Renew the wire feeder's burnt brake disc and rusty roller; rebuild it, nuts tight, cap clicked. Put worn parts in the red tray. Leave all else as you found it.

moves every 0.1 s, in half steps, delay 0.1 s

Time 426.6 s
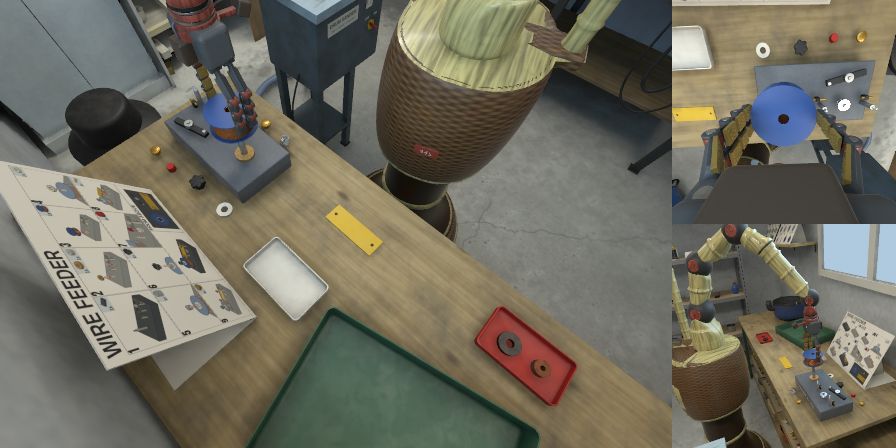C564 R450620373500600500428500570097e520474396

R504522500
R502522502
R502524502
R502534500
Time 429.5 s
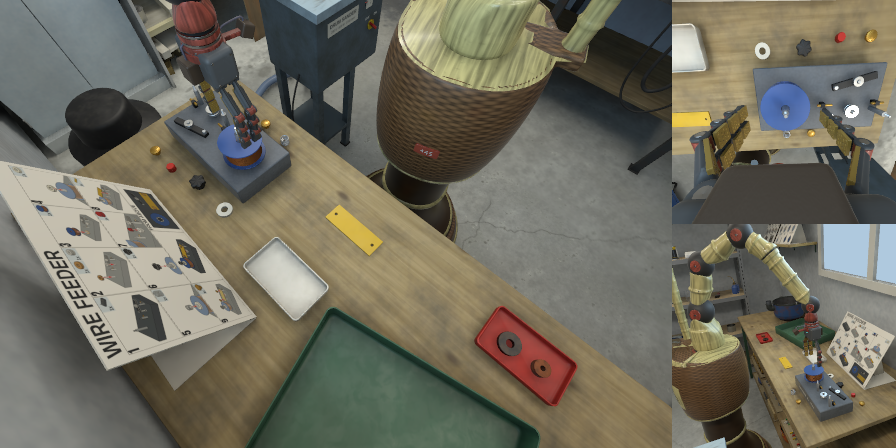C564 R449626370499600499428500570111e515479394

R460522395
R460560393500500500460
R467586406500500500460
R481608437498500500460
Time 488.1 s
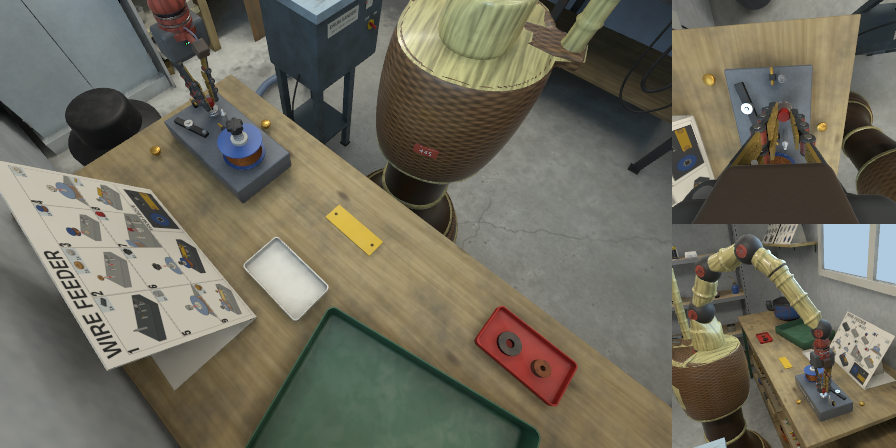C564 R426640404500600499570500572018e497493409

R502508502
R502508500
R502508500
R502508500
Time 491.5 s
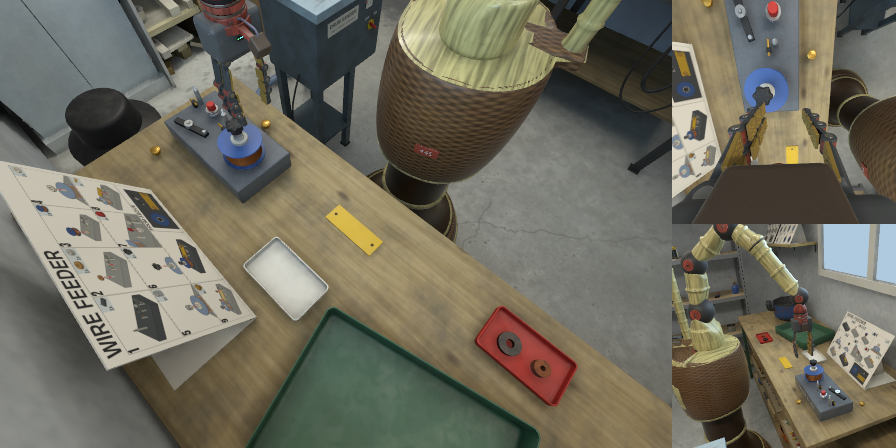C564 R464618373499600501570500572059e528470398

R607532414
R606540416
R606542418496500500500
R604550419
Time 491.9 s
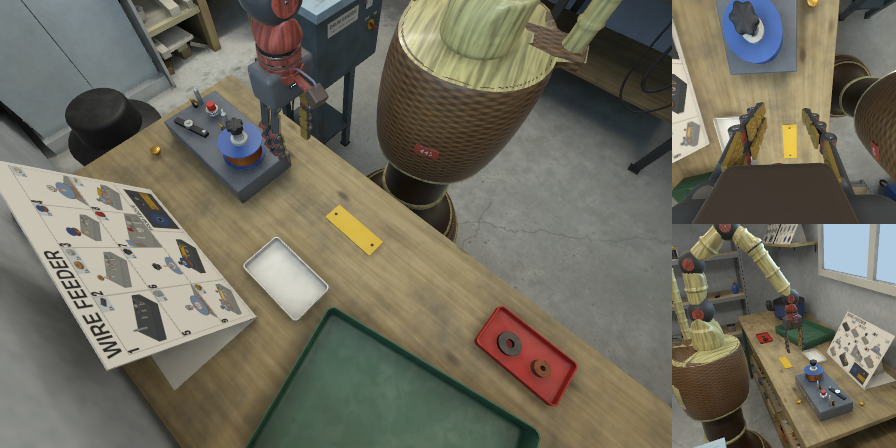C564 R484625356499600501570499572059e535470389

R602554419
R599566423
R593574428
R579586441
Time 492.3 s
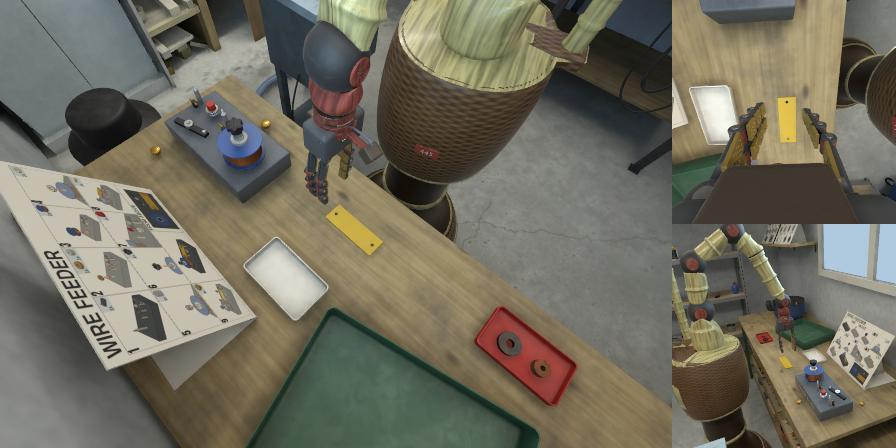C564 R504637340499600501570500572059e539474377

R560588453
R537578472
R517558488
R506530499
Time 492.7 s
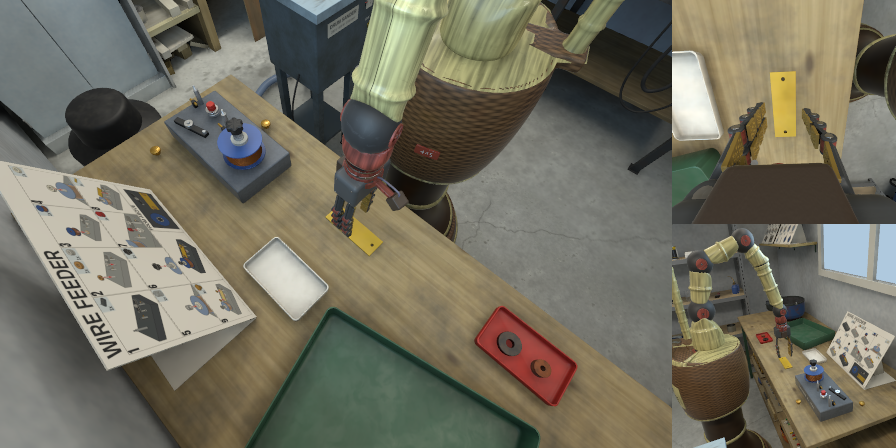C564 R514653331499600501570500572059e538485363

hold
hold
hold
hold
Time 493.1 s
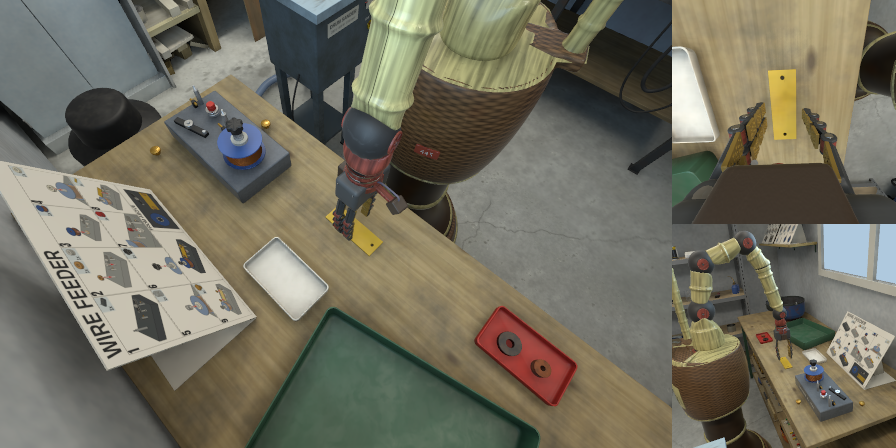C564 R515656331499600500570500572059e537488361

hold
hold
R498500502
hold
hold
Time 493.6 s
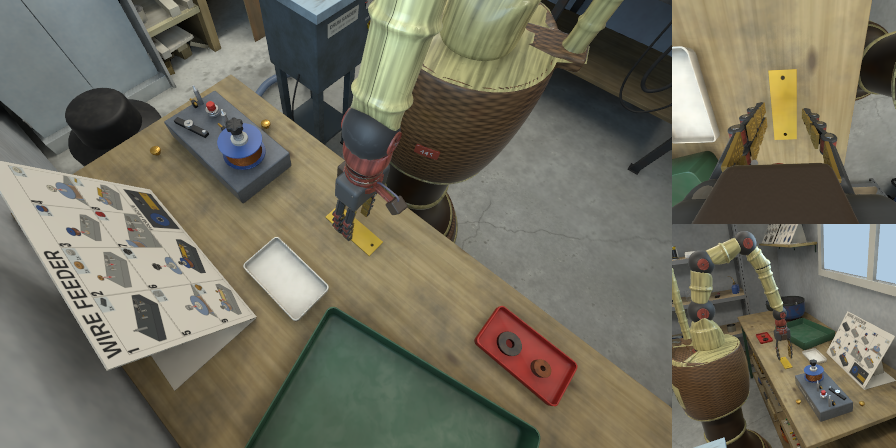C564 R514656331499600500570500572059e537488361

hold
R502512500
R502528500
R502540500
R500536500498500500482
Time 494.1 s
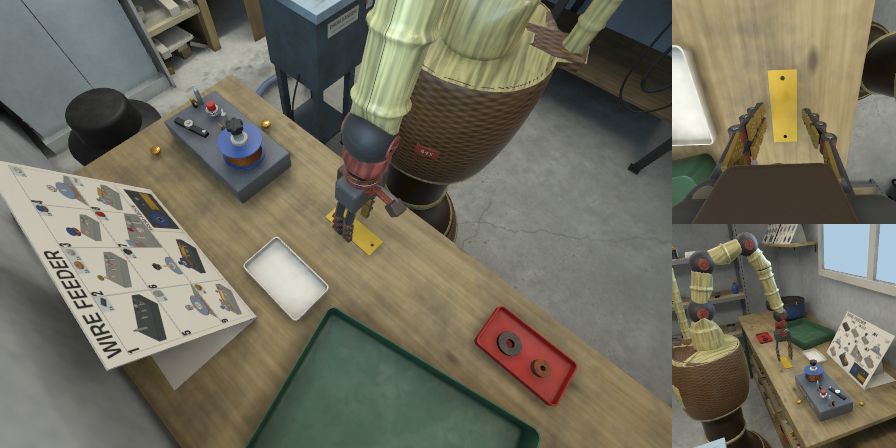C564 R515659331500600500570500572059e535491359

R502522502
R500506502
R500498502500500500500
R500500502
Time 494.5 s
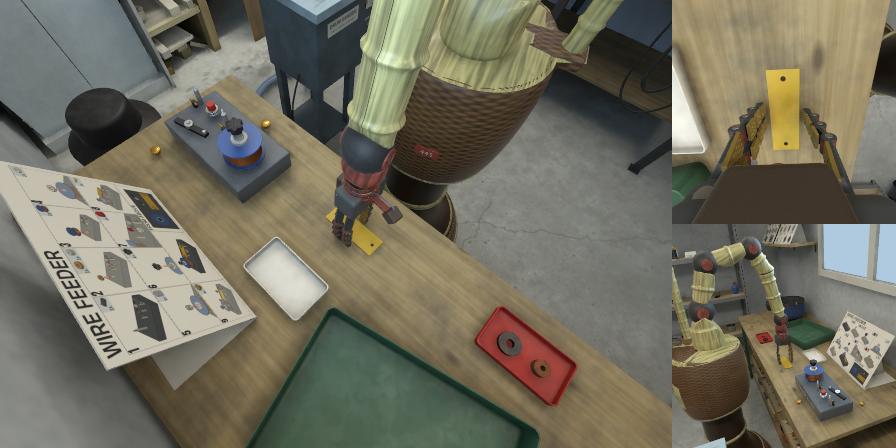C564 R515664331500600500570500572057e533495357

hold
hold
hold
R500500500498500502492
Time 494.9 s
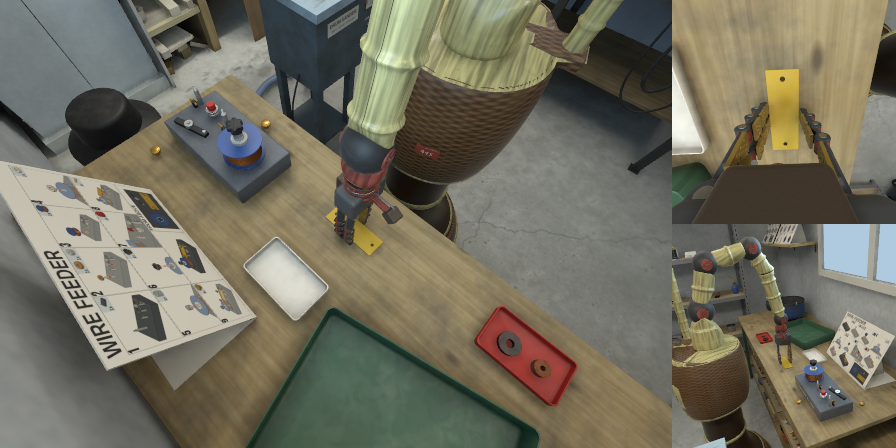C564 R515664331500600500570499572047e533495356

hold
hold
R500500502500500500500
hold
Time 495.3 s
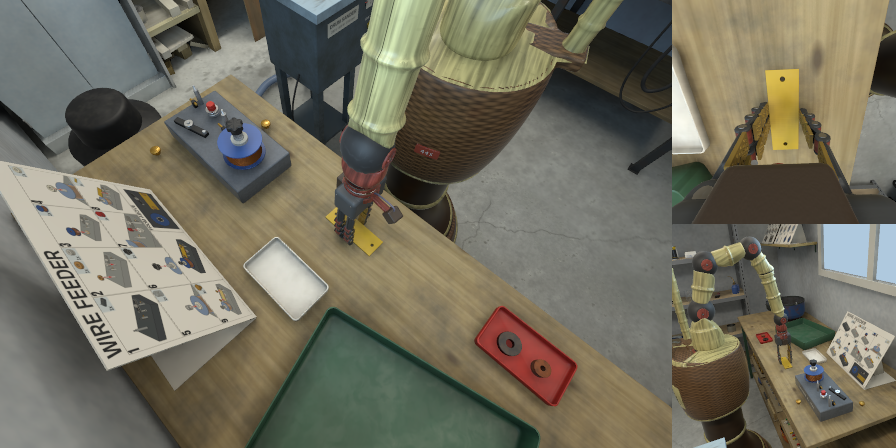C564 R515664331500600500570500572047e533495356

hold
hold
R500482502
R500458504
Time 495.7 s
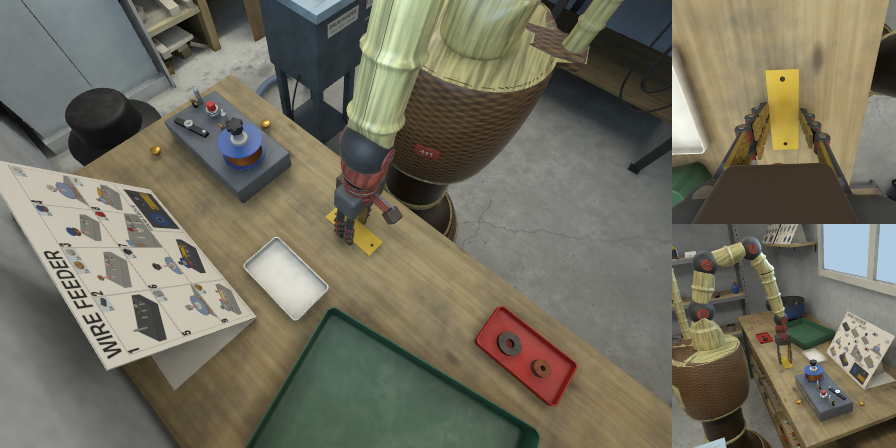C564 R515664331500600500570499572047e533495356

R491422511
R479398522
R458386535
R440390551
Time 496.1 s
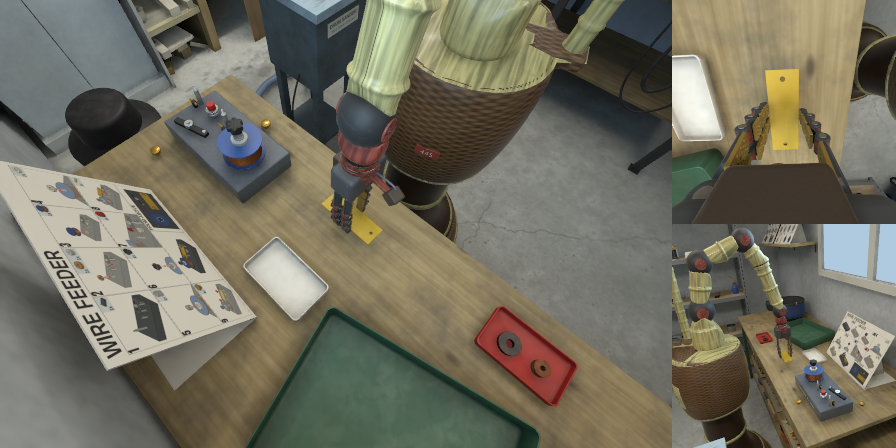C564 R512649333500600499570501572047e537485364

R422400564
R411414572
R404426578
R402436581
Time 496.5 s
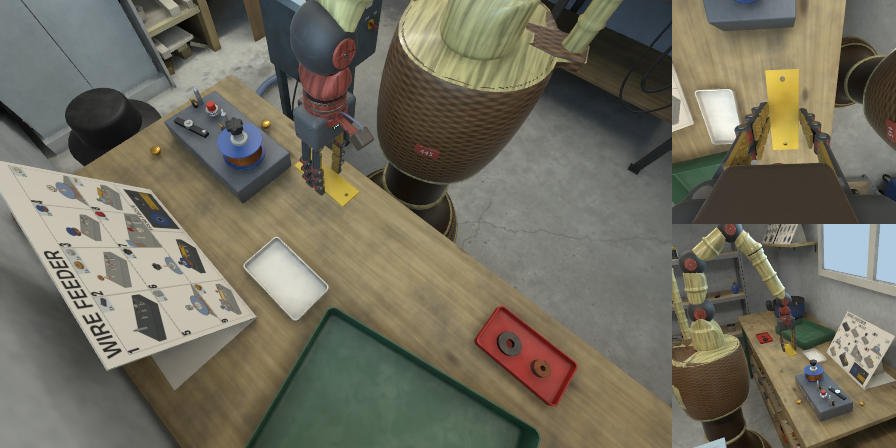C564 R496630346501600499570501572047e539472381

R400444585
R397450589
R393458588
R393466588
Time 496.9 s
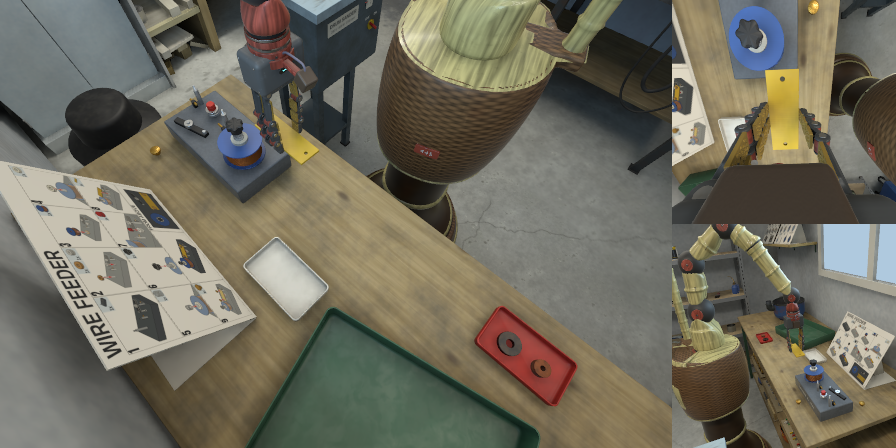C564 R476619363501600499570500572047e535469392

R393474590504500502500
R393480590
R393488592
R393498592
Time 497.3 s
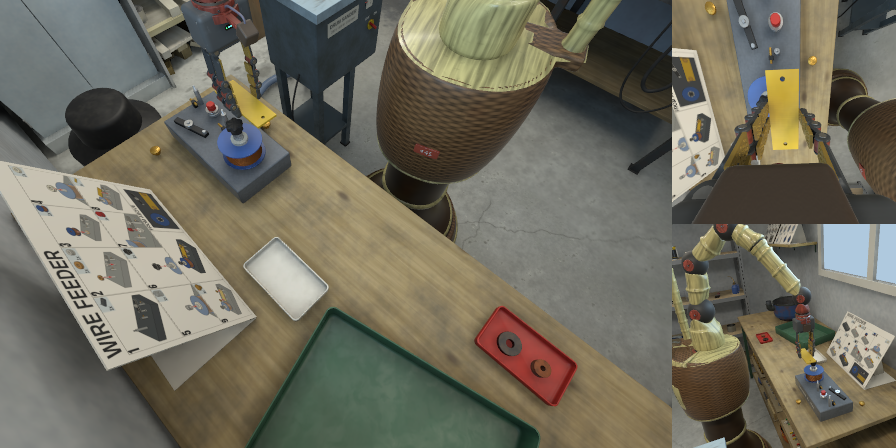C564 R454615380501600499570500572047e526470400

R393514590
R400532585
R415558573
R433574559
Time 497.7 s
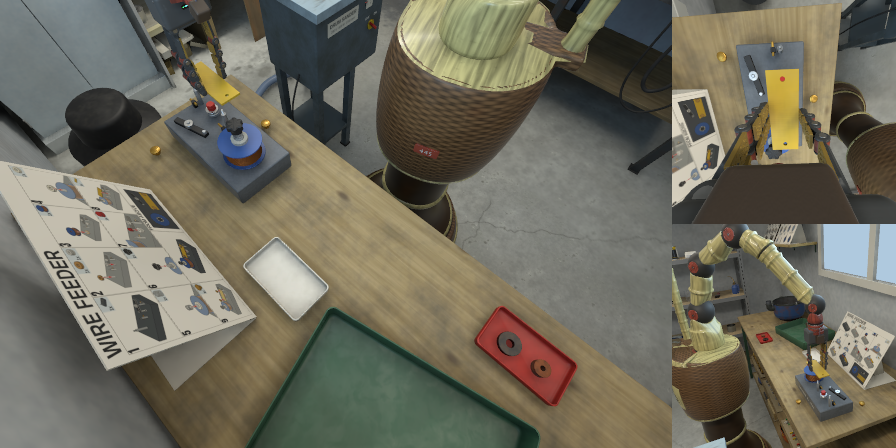C564 R433620397501600499570500572047e512478406

R462574536
R484554516
R498528504
hold
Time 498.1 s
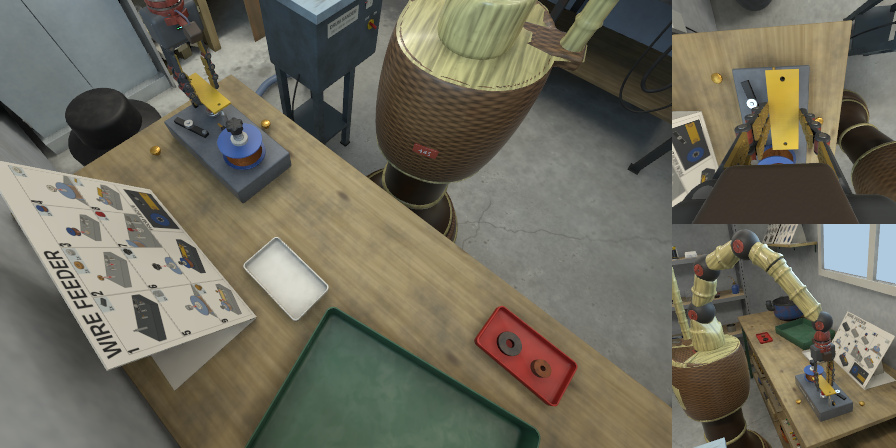C564 R426633404501600500570500572047e500488409

hold
R502498502
hold
hold
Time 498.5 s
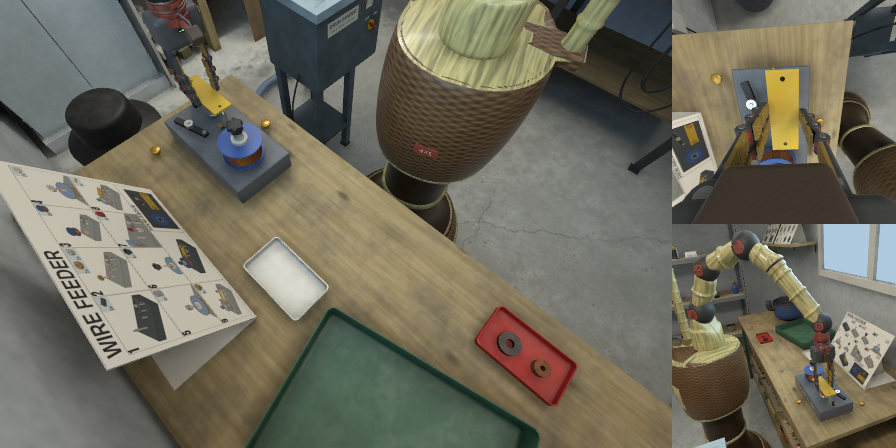C564 R426634404500600500570500572047e499489409

hold
R504494500
hold
hold
R504496500
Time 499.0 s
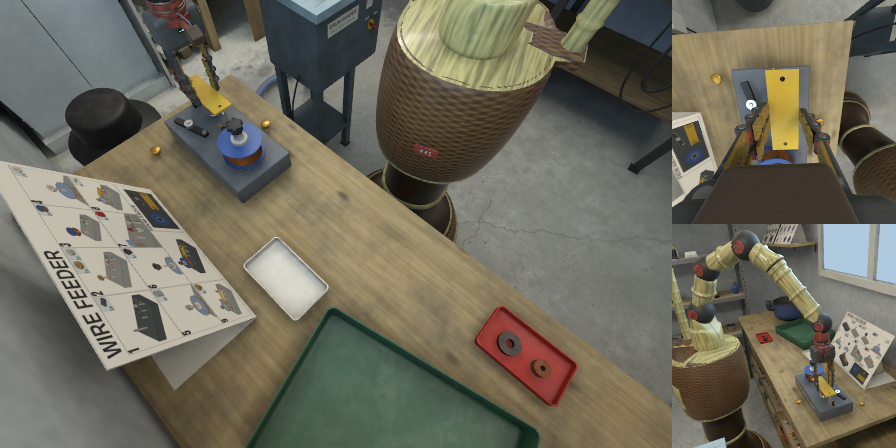C564 R426634404500600500570500572047e499489409

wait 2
R502498502
R502504502
R502508502500498500500
R502510500
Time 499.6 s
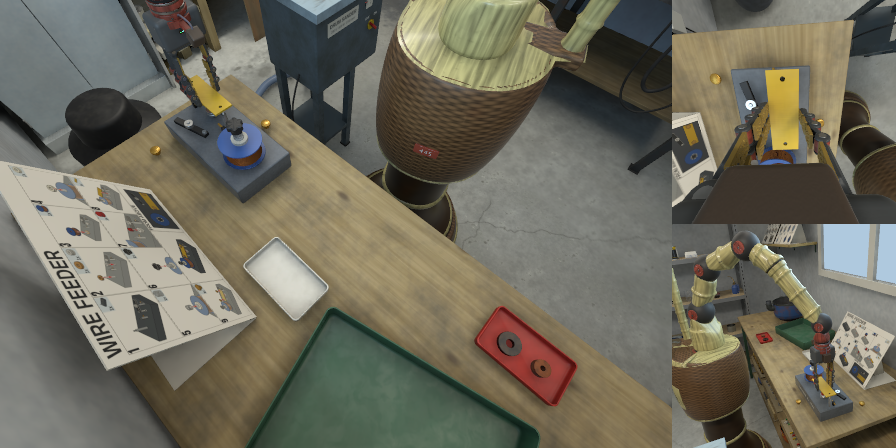C564 R426635404500600500570500572047e499489409

R502508500
R504508500
R504510500
R504510500
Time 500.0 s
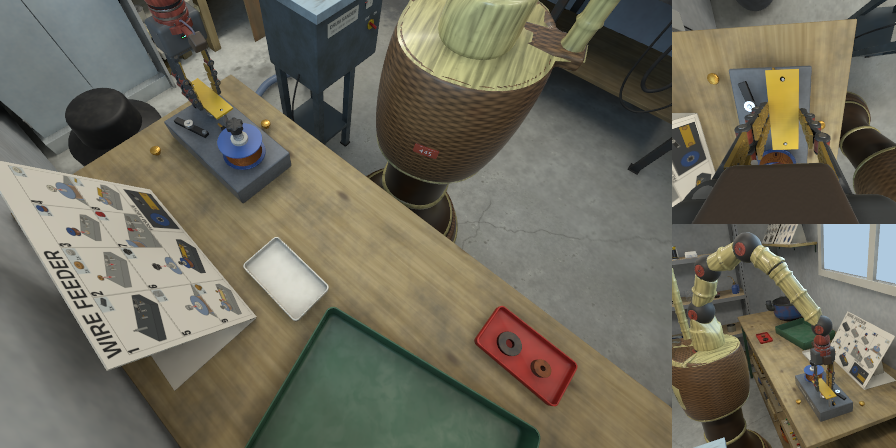C564 R426637404500600500569500572047e498491409

R504510500
R502504502
hold
hold
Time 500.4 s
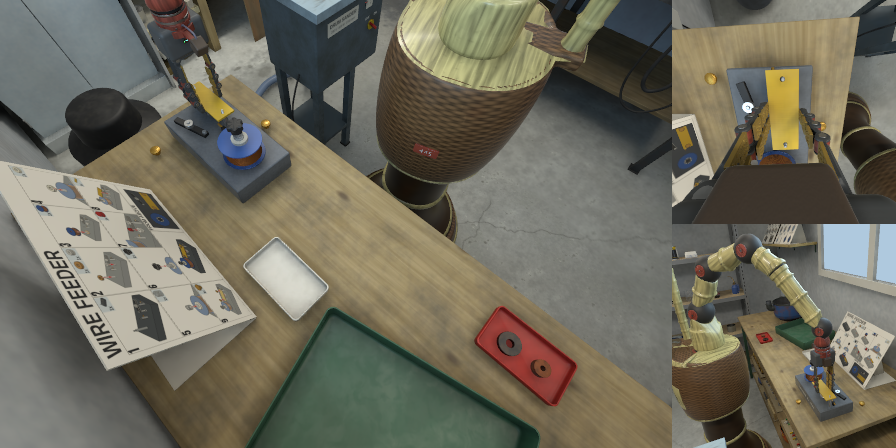C564 R426639404500600500569500572047e497492409

hold
R504500500500500500512
hold
hold
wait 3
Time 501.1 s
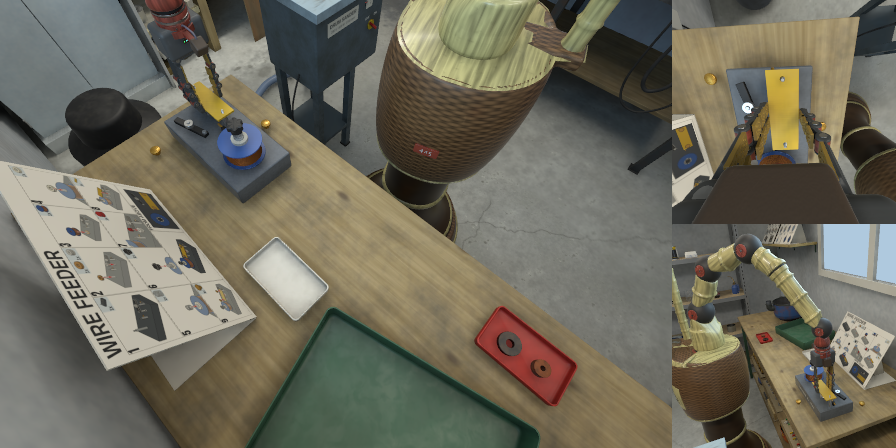C564 R426639404500600500569500572050e497492409

hold
hold
hold
hold
R502478500500496500500
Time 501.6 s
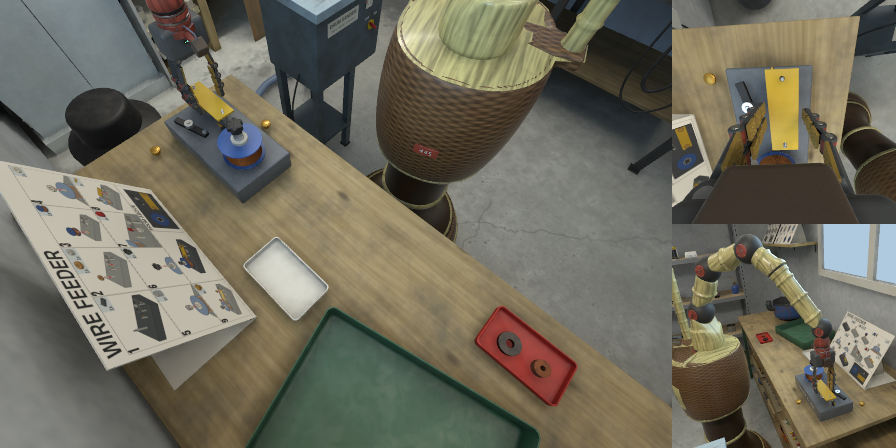C564 R426639404500600500569500572059e497492409

R508458503500488502477
R528442505500466502500
R559446509500442500500
R591466515500420500500
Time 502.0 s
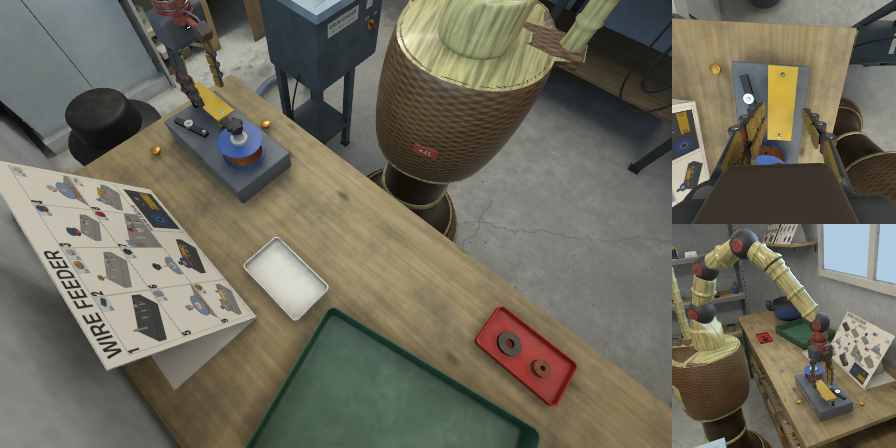C564 R429632404499600500557501582059e501488409

R611498517502408498500
R609542517502400498500
R589576512502396498500
R561598509502398498500
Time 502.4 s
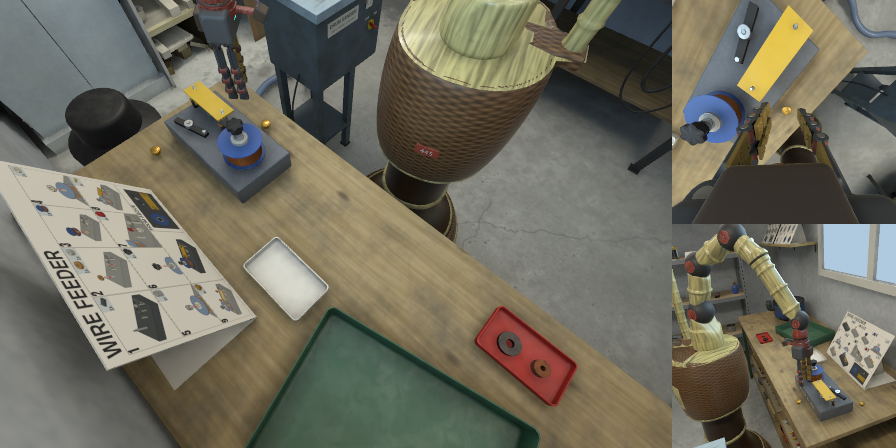C564 R450634407499600500495500600039e512480411

R536600506502404498500
R516580504500416500500
R508554503500432500500
R506524501500460502500
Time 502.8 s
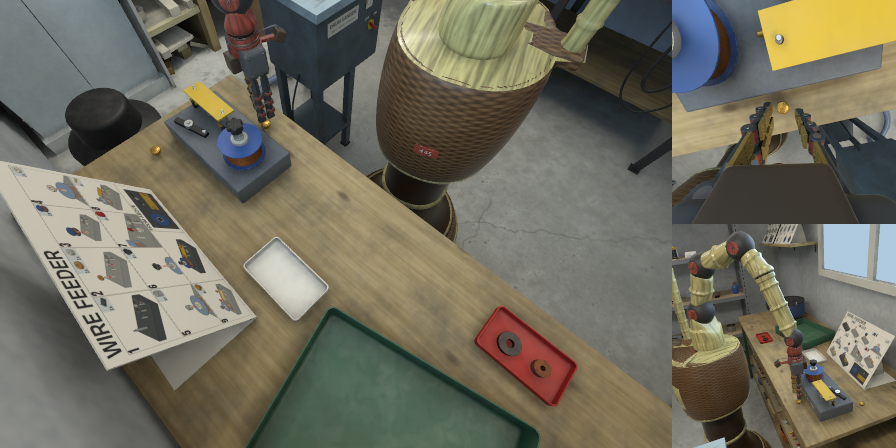C564 R456653408500600500437500578036e504490411

hold
R502496500500498502500
hold
hold
